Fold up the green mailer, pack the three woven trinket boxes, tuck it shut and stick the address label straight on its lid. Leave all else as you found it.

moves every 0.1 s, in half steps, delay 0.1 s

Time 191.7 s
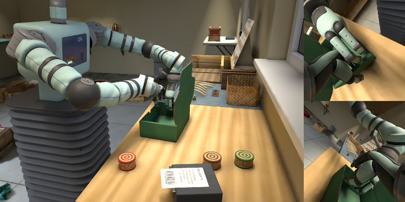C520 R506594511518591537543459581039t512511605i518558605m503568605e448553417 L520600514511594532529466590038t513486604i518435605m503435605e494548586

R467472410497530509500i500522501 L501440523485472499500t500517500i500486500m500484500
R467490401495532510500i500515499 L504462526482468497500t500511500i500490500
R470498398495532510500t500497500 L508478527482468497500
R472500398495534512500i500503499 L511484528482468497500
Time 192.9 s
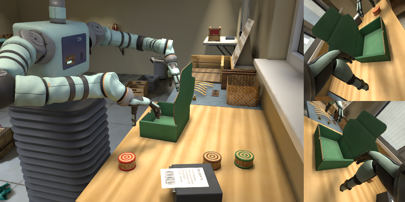C520 R493589446516598514594481529076t513495605i518583605m503583605e408539387 L525585530507600499460504592076t513505604i518416605m503417605e482543617

R582498447495534510500 L507492527482468497500
R592498454495534510500 L507492527482468497500
R597498457495534510500 L505494522487476498500
R596496459495534510500 L501496510493490498500
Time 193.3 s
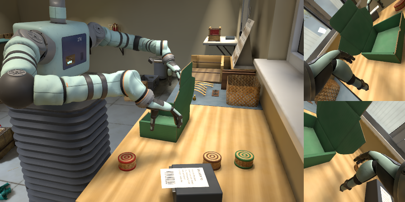C520 R512589433510599508599489504076t513495605i518583605m503583605e418540390 L527583536510599488440516578076t513505604i518416605m503417605e476544625

R596496459494532508500
R598498458494532508500 L498498501
R600498458494534508500
R600496458494534508500
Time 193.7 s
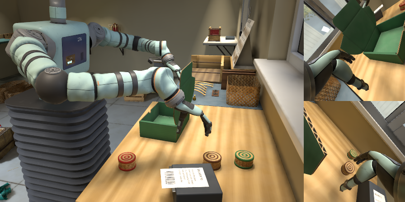C520 R533589423504600503598497479076t513495605i518584605m503583605e436542400 L527583537511598486438518576076t513505604i518416605m503417605e474545626

R574496470495526506500
R532498490
R504496501
R496496501497500499500
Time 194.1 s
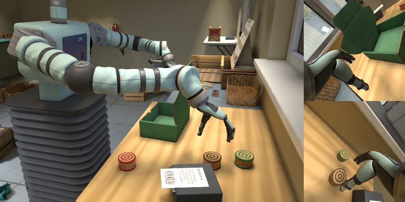C520 R546589418500600501594501465076t513495605i518584605m503583605e450540413 L528583537511598486438518576076t513505604i518416605m503417605e474545626

hold
hold
R499498503
R499502503
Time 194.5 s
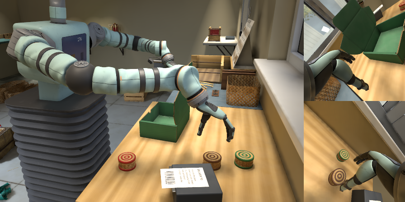C520 R546589418500600500593500465076t513495605i518584605m503583605e450540413 L527583537511598486438518576076t513505604i518416605m503417605e474545626

R496526501
R496550499
R497558499
R497556499
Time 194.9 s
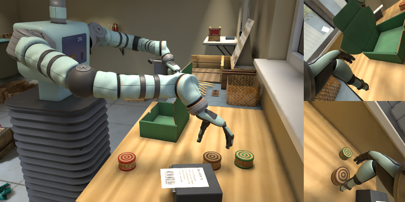C520 R546597418500600500594500465076t513495605i518584605m503583605e451543415 L527583537511598486438518576076t513505604i518416605m503417605e474545626

R496548501
R496540501
R496538499
R496534499
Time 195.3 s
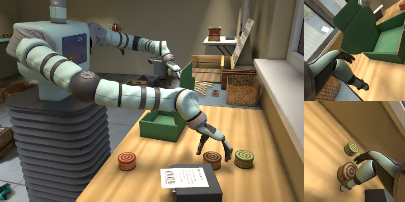C520 R546608418500600500594500465076t513495605i518584605m503583605e451549418 L527583537511598486438518576076t513505604i518416605m503417605e474545626

R496520501
hold
hold
hold
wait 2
